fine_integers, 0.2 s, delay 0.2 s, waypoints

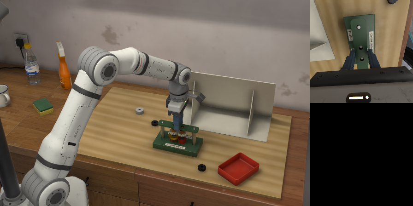R 544 305 118, 0 0 -100, -53 -85 0, 32. Base. Camera 230 -961 1077, 15 82 -55, 98 -19 -2
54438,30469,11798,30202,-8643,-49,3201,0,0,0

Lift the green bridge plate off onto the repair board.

52972,31309,15125,30226,-8651,-44,2605,1,2,-10
